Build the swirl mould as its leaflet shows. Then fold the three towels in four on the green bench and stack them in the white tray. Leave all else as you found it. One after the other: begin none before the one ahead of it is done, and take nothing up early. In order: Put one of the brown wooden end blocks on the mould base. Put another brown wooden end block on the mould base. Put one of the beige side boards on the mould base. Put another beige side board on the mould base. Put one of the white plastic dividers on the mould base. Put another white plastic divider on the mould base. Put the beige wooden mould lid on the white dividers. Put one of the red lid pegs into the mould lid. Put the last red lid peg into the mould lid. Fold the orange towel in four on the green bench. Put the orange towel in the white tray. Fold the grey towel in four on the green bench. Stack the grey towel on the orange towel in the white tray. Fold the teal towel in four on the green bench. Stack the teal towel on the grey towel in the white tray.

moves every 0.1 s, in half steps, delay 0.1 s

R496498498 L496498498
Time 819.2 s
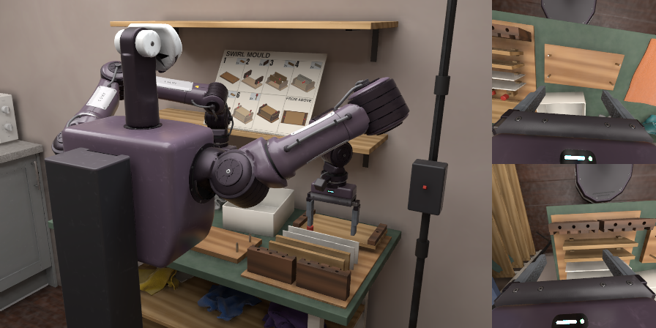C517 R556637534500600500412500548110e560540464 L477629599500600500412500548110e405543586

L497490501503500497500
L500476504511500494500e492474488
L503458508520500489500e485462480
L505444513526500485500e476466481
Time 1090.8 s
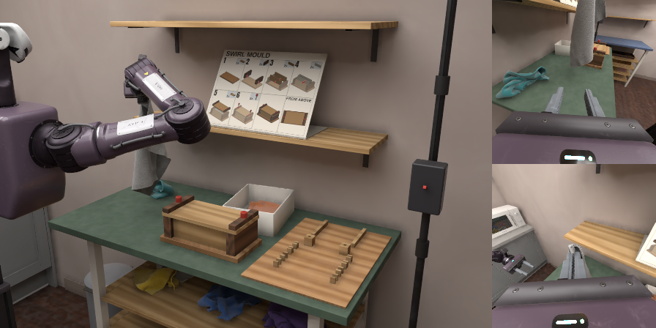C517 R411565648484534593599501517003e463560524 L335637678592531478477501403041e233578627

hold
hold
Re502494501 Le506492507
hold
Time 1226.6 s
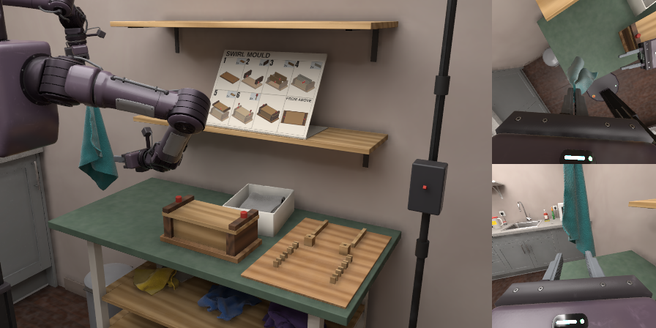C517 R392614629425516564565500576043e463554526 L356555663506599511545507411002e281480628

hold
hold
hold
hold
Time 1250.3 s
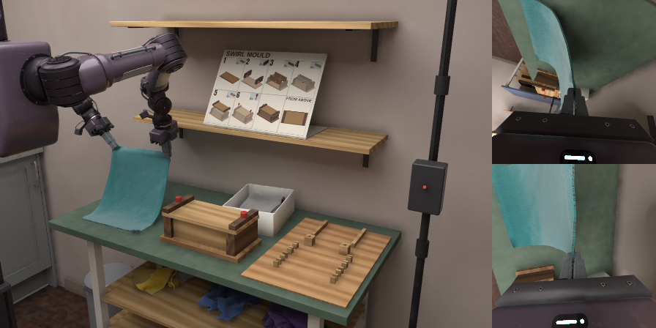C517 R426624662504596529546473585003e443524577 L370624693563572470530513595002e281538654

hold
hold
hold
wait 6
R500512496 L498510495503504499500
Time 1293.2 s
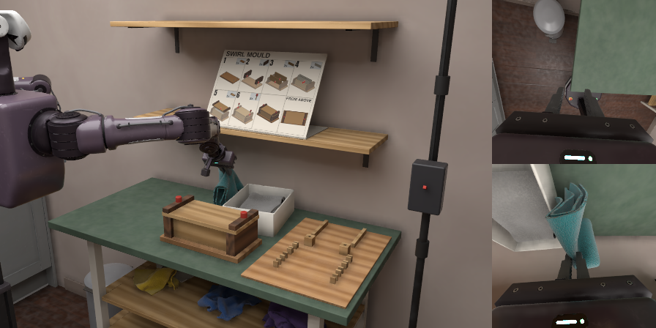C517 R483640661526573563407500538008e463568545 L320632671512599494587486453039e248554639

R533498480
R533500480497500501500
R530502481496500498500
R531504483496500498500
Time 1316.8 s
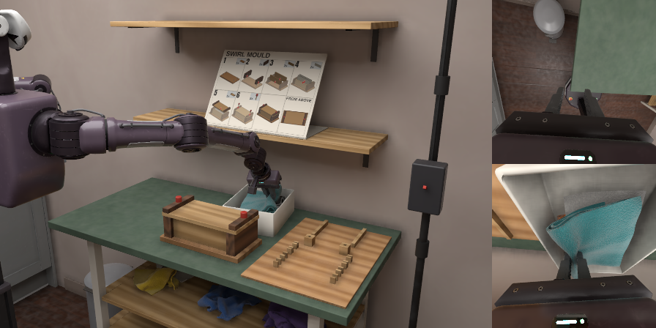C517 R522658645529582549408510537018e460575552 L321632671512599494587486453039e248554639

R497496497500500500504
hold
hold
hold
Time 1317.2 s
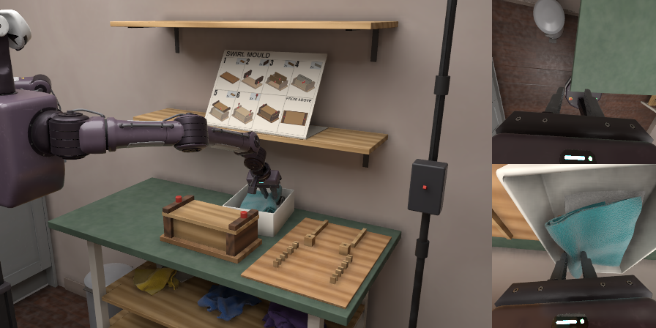C517 R522658645529583549408510537025e460575552 L321632671512599494587486453039e248554639

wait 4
R498498499501500498495
R498500499499500497490
hold
R497498497
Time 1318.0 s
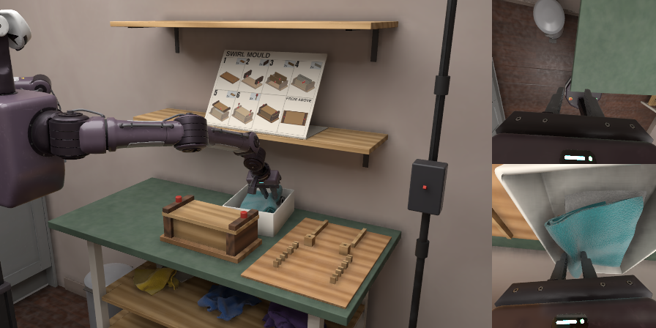C517 R522658645529582548408511537025e460575552 L321632671512599494587486453039e248554639

hold
hold
hold
R499496497500500500495
hold
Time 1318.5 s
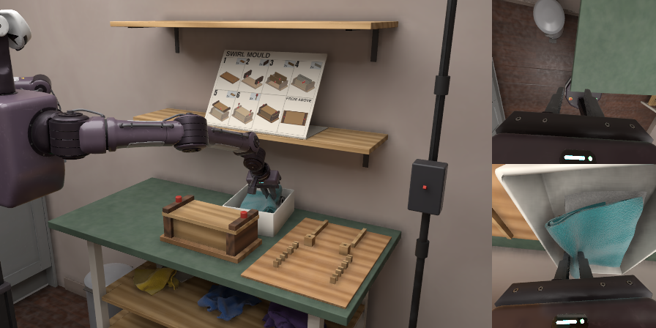C517 R522658645529582548408511537016e460575552 L321632671512599494587486453039e248554639

R496498498
R496498498502500501494
hold
hold
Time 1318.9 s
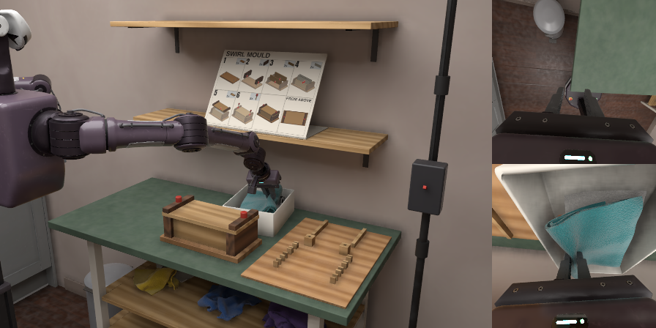C517 R522658646529582549408511537010e460575552 L321632671512599494587486453039e248554639

R497498497500500500495
R497498497500500500495
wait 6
R496492498
R495486498503500499500
R493480497505500498500
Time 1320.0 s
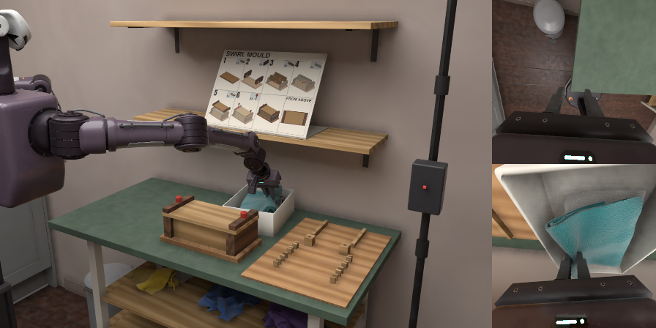C517 R522657645529582549408511537010e460574552 L321632671512599494587486453039e248554639

R492476499505500498500
R491474500506498501500
R491474500506498501500
R494476499
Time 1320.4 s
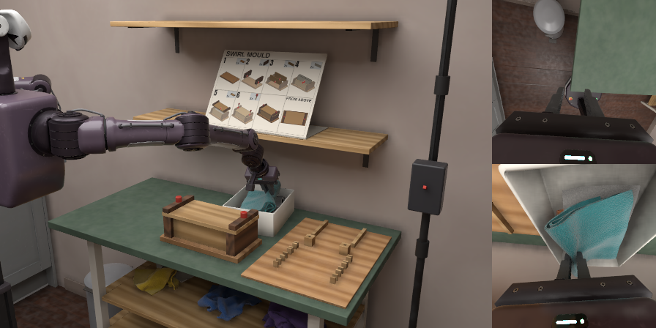C517 R520653646530580552408510537010e462573548 L321632671512599494587486453039e248554639

R494480499504500500500
R494484499e500494500
R496488498503500499500e498492504
hold
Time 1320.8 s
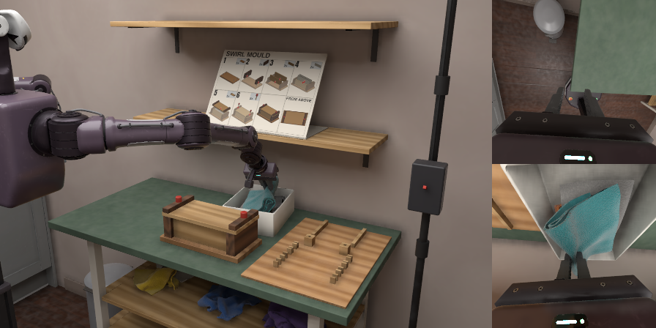C517 R519649646530579554408509538010e463571545 L321632671512599494587486453039e248554639

hold
hold
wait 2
R499502497
R502508496499500502500
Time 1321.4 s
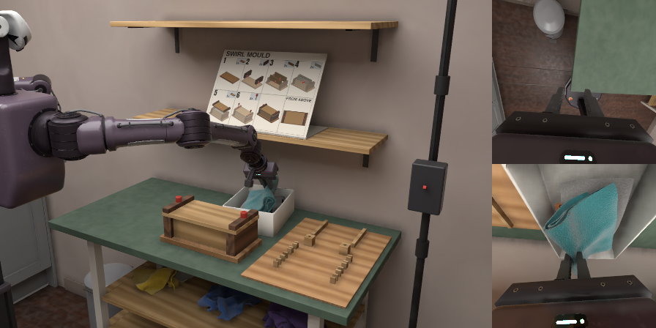C517 R519648646530578555408509538010e463570545 L321632671512599494587486453039e248554639

R502514496497500501500
R502518496496500500500
R504518495495500502500
R502518495495500502500
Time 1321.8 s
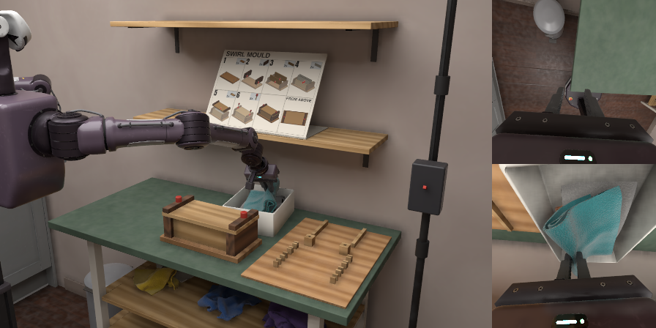C517 R520652646530579553408510538010e462572547 L321632671512599494587486453039e248554639

R502518495
R502514496497500501500
R502510496
R500506496497500501510
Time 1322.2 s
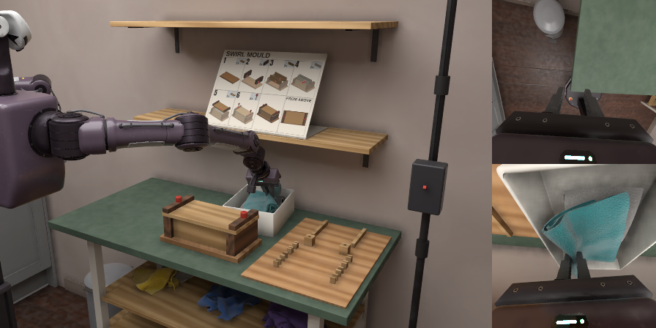C517 R521656645529581550408510537010e461574550 L321632671512599494587486453039e248554639

R499502497498500499505
hold
hold
hold
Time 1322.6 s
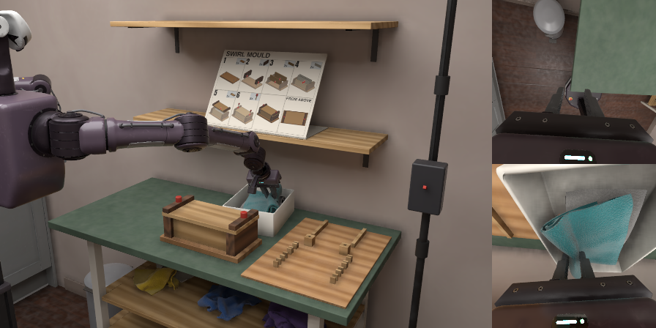C517 R522657645529582549408511537019e461574552 L321632671512599494587486453039e248554639

hold
R497496497500500500504
hold
hold
hold
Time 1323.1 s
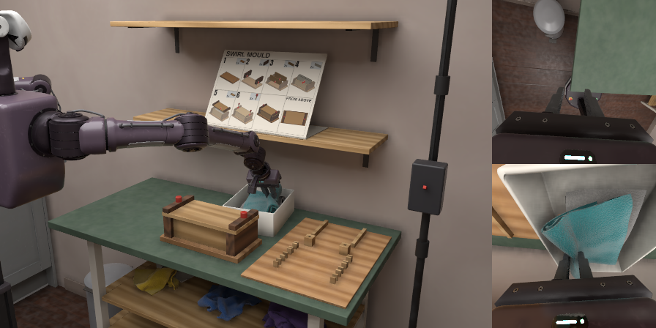C517 R522657645529582549408511537016e461574551 L321632671512599494587486453039e248554639

hold
hold
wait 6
R496498498502500501504
hold
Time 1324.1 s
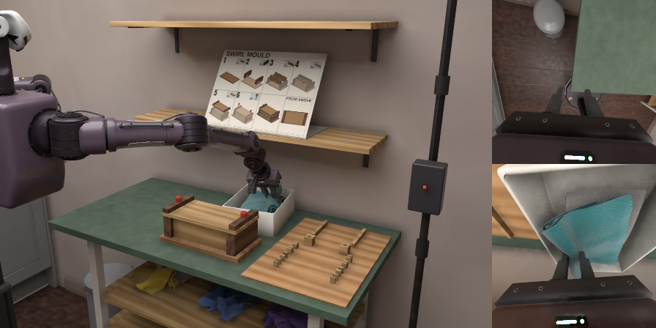C517 R522657645529582549408511537020e461574551 L321632671512599494587486453039e248554639

R499496497
R499490497
R496488498
R496490498
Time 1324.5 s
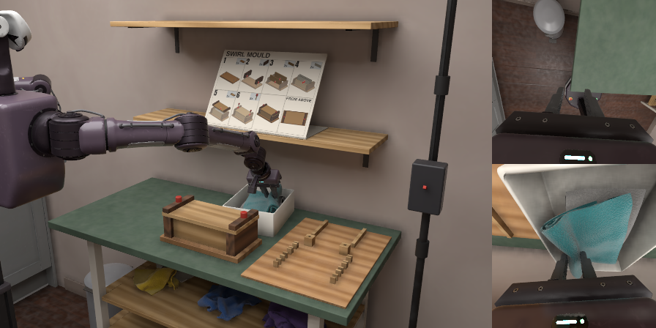C517 R522656645529582550408510537024e461574551 L321632671512599494587486453039e248554639

R497492497
hold
R499498497
hold
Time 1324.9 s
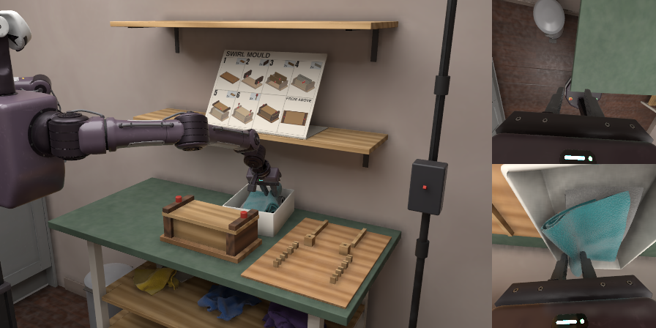C517 R522655645529582550408510537024e461573551 L321632671512599494587486453039e248554639

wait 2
R497498497498498499504
hold
R497496497
hold
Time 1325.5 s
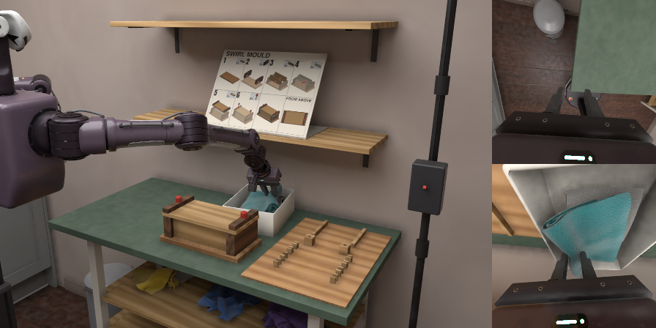C517 R522655645529582549407510536024e461573551 L321632671512599494587486453039e248554639

hold
hold
hold
hold
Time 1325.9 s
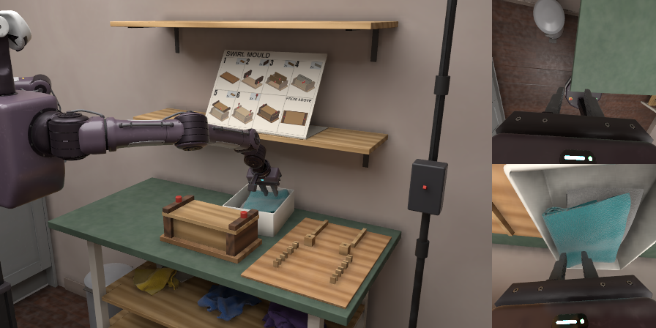C517 R522655645529582549407510536028e461573551 L321632671512599494587486453039e248554639

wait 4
R497500497500500500505
R500502496501502503500
R502506496500502504515
R502508496500500504500
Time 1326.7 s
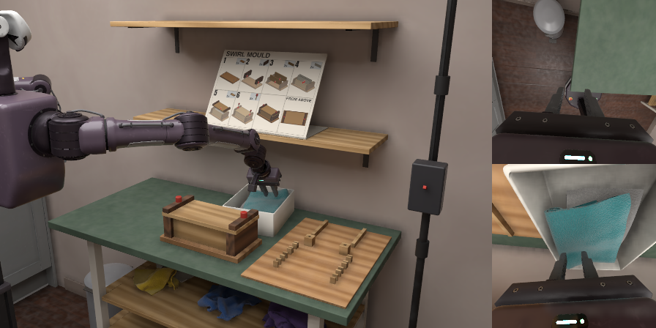C517 R522655645528582549407510537028e461573551 L321632671512599494587486453039e248554639

R502506496502500505500
R502506496
R502508496501502503500
R500510496498502504500
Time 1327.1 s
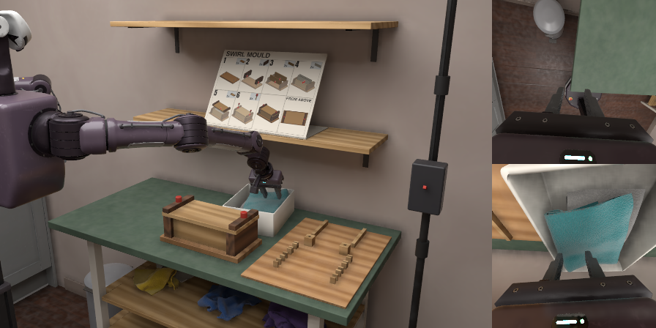C517 R523658645525583550407506537043e460575553 L321632671512599494587486453039e248554639

R499508497498500504500
R499508497
R497508497502500501500
R498508495501500503500
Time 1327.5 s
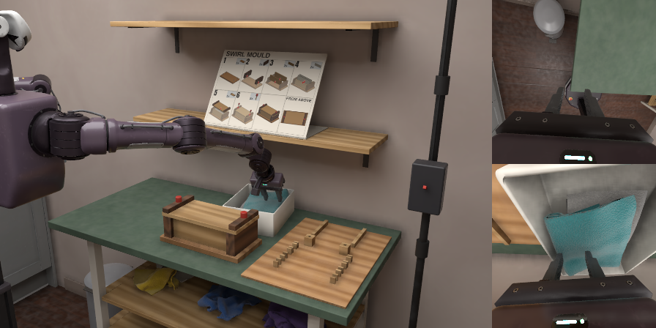C517 R523660645524584549407504538043e459577556 L321632671512599494587486453039e248554639

R498510495
R497508497499500502500
R496506498
R497504497
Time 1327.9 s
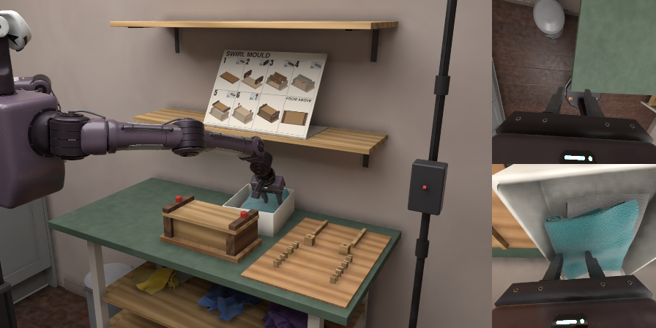C517 R524663645522584549407502538043e458579557 L321632671512599494587486453039e248554639

hold
hold
R497498497
hold
R497498497500500500497
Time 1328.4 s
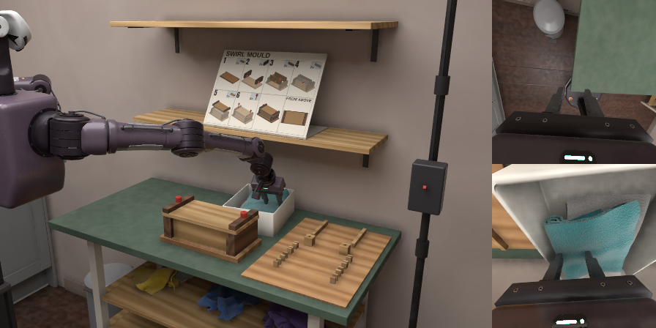C517 R524663645522584549407502538043e457580558 L321632671512599494587486453039e248554639

hold
R495498498499500502494
R493498497
R493498497500500500496
R493498497
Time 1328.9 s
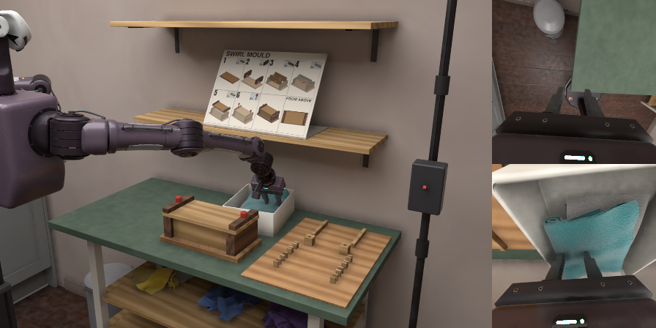C517 R523664645521585549407502538037e457580558 L321632671512599494587486453039e248554639

R493498497502500501497
R494498499
R494498499500500500496
R492498499
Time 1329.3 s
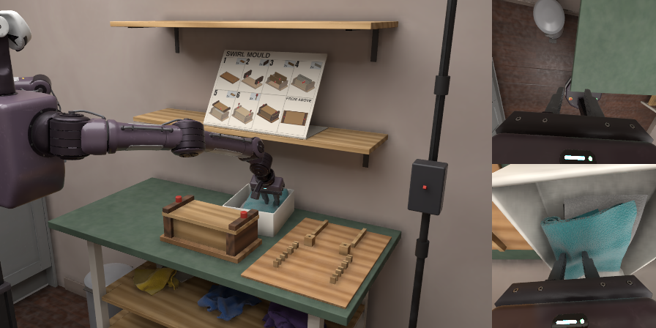C517 R523663645521584549407501538030e457580558 L321632671512599494587486453039e248554639

R493498497
R493498497
hold
hold
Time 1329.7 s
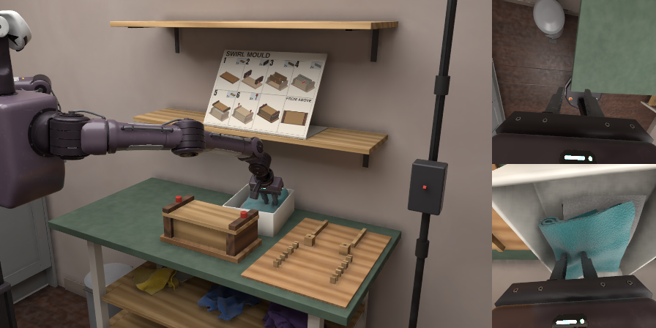C517 R522664645521584549407501538026e458579557 L321632671512599494587486453039e248554639

R494498499500500500496
R494498499499500497492
R492498499
R492498499500498500490
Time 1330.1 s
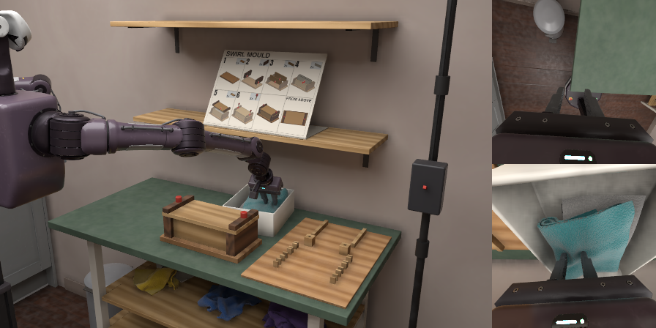C517 R521664646522584549407502538026e458579557 L321632671512599494587486453039e248554639

hold
R495498498500500500494
R493498497
R494498499500500500496
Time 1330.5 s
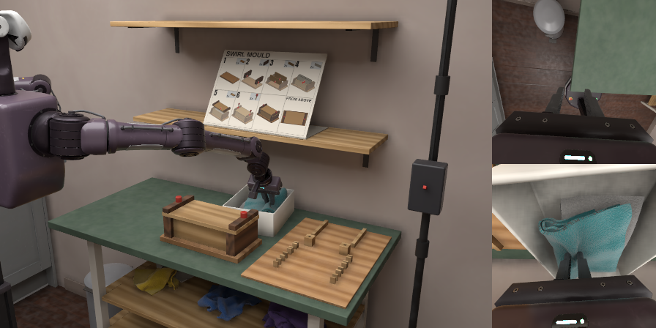C517 R520664646522584549407502537012e458579557 L321632671512599494587486453039e248554639

R494498499
hold
R495496498
R495498498502500501495
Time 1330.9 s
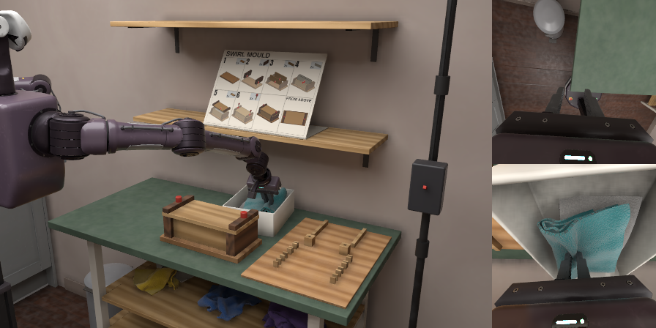C517 R520664646522584549407502537010e458579556 L321632671512599494587486453039e248554639

R495498498502500501495
hold
hold
hold
hold
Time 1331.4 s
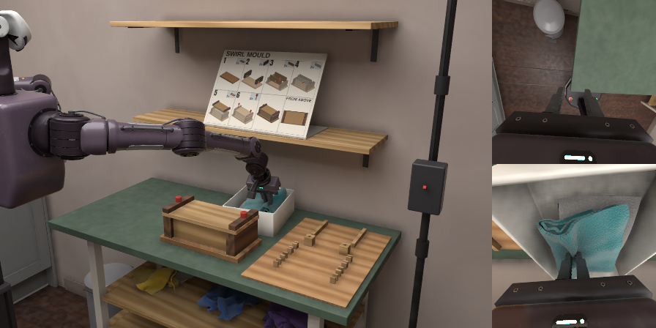C517 R519663646521584550407502537008e458579556 L321632671512599494587486453039e248554639

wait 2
R497488497501500498500
R497478497
R495468496503500497500
R495462496506500496500e509478480
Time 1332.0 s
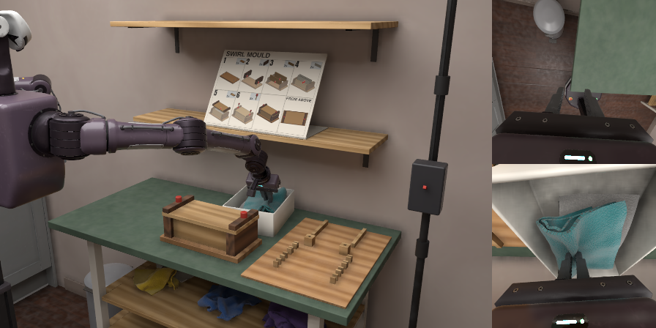C517 R519661646522584550407503537008e459577554 L321632671512599494587486453039e248554639

R496458494508500497500
R494458493508500497500
R491460492508500497500
R490460493506500496500
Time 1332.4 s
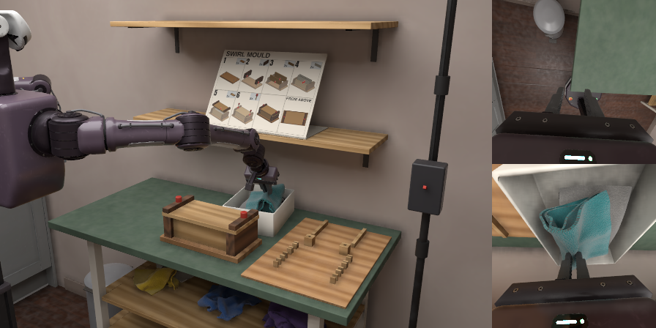C517 R518652645525580554407504538008e462572547 L321632671512599494587486453039e248554639

R487460494507500499500
R484462493507500499500
R481464494507500499500
R480464496506500501500
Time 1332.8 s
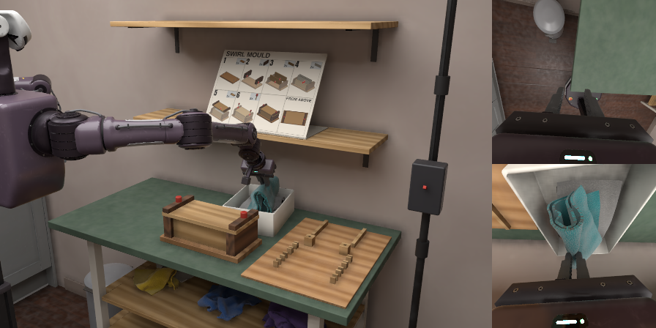C517 R516644644527577558408503538008e464569539 L321632671512599494587486453039e248554639

R477466498506498501500
R474470500
R473474501504500502500
R476476500505500502500
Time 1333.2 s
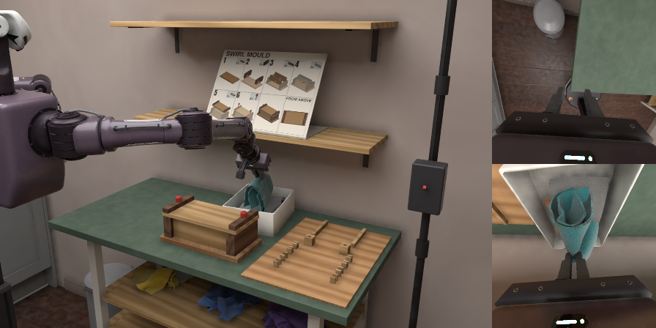C517 R511637644526575561407502537008e465568533 L321632671512599494587486453039e248554639

R480484500
R486490498502500501500
R492494499
hold
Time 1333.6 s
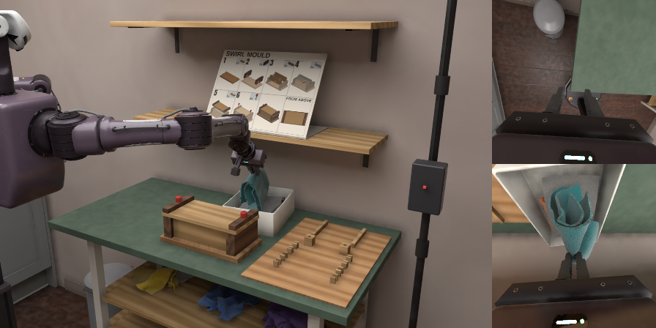C517 R507634644526573563407500538008e465567530 L321632671512599494587486453039e248554639

hold
hold
hold
hold
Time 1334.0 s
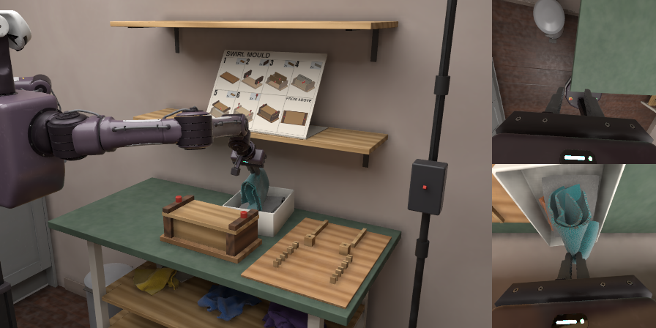C517 R507634645526573563407500538008e465567530 L321632671512599494587486453039e248554639

hold
hold
hold
hold
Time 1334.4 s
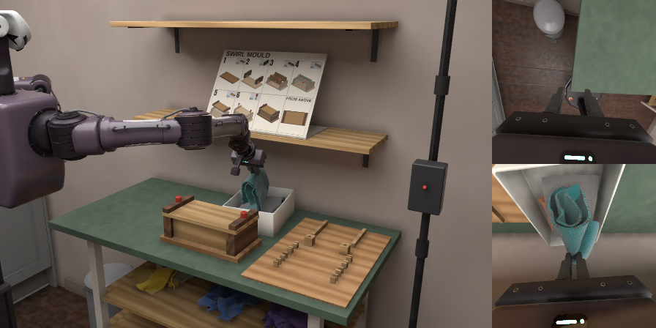C517 R507634645526573563407500538008e465567530 L321632671512599494587486453039e248554639

hold
hold
hold
hold
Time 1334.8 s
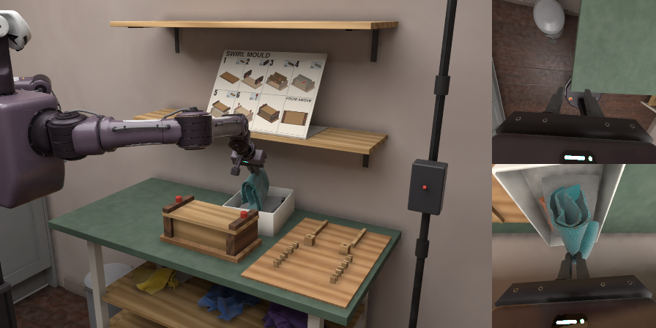C517 R507634645526573563407500538008e465567530 L321632671512599494587486453039e248554639

hold
hold
hold
hold
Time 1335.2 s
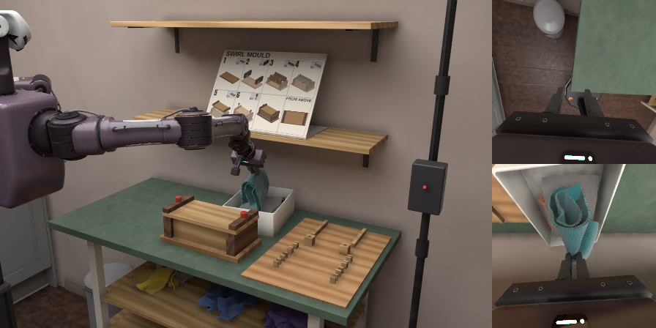C517 R507634645526573563407500538008e465567530 L321632671512599494587486453039e248554639

hold
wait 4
R488496503e499492513
R477496507
R467494512
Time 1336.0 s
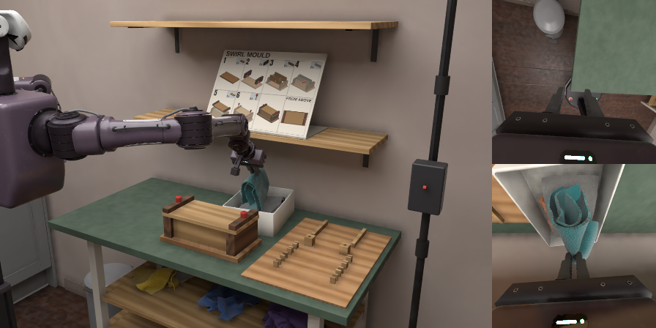C517 R506634645526573563407500538008e465566531 L321632671512599494587486453039e248554639

R461496514
R459496515
R459496515
R460496515
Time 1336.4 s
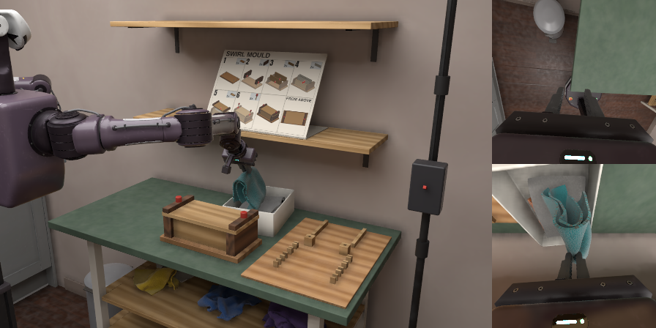C517 R499633648526573563407500538008e465566532 L321632671512599494587486453039e248554639

R460496517
R460498517
R460498517
R460498517e496494524
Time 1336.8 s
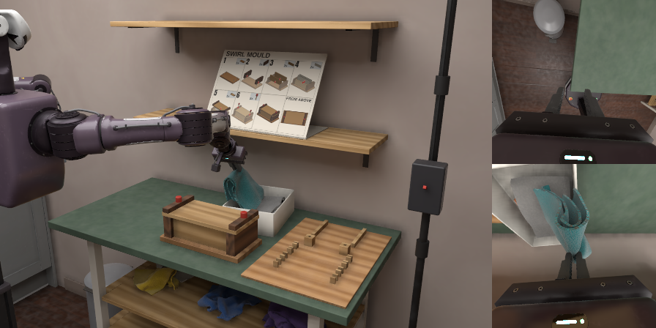C517 R491633652526573563407500538008e465566535 L321632671512599494587486453039e248554639

R458498516
R460496515
R460498515
R460500515
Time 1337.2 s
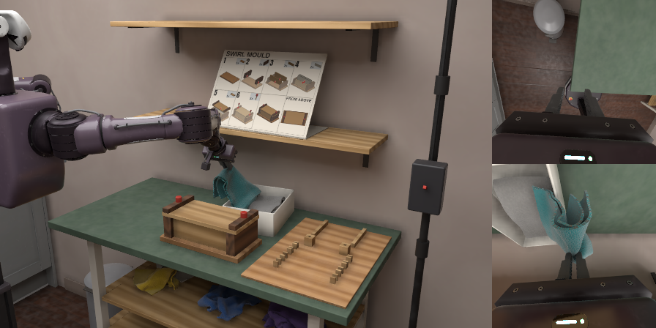C517 R481633657526573563407500538008e464565538 L321632671512599494587486453039e248554639

R462498518
R462496518
R460498517
R460500515e492496529
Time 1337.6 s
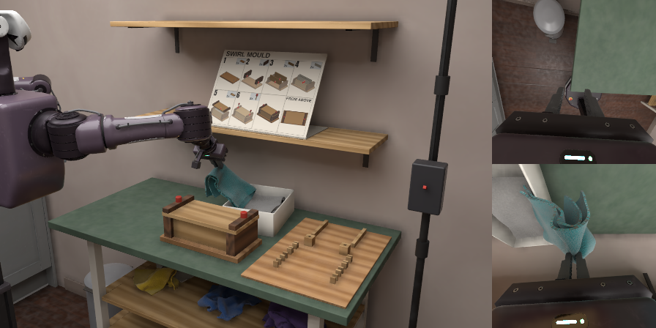C517 R473633661526573563407500538008e463566543 L321632671512599494587486453039e248554639

R460500515e491494531
R465500515
R470500513
R478500510
